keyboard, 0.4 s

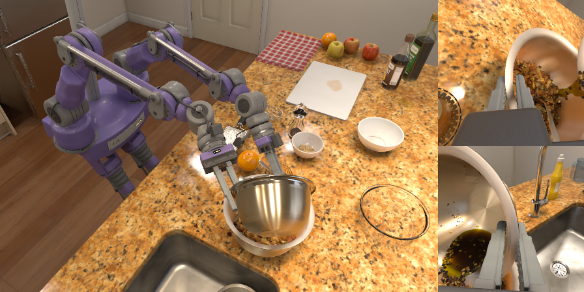R 39 614 433, 37 28 -89, -93 11 -35, 13. L 173 733 585, 36 61 -70, -37 -60 -71, 12. Camera 1755, 0 71 71, 100 1 0

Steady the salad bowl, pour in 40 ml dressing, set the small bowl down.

R> r2 w3 k2 x12 L> x11
